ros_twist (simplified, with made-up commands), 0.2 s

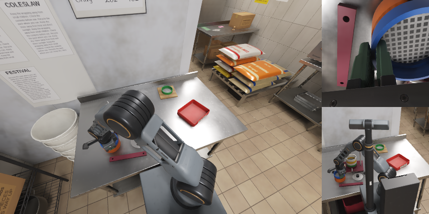R 379 324 77, 0 0 -100, 96 29 0, 8. Base. Head -18 48. Camera 15 142 747, 63 -21 -75, -31 -95 0

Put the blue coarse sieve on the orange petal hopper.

twist: {linear: {x: -0.002, y: -0.005, z: -0.033}, angular: {x: 0.00, y: 0.00, z: 0.00}}
gripper: {position: 0.000}
cmd_vel: {linear: {x: 0.000, y: 0.000}, angular: {z: 0.00}}
head: {pan: 0.00, tilt: 0.00}
